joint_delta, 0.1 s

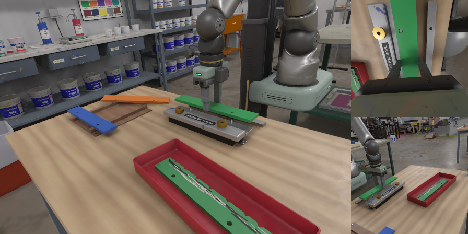R joints 97 23 -5 113 3 44 -103, -47 -453 65, 0 0 -100, 1 100 0, 45. Torso joints 335. Base. Camera 329 -962 341, -65 61 -44, 71 70 -9

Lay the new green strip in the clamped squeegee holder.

R500504500502501493499490 B500500500
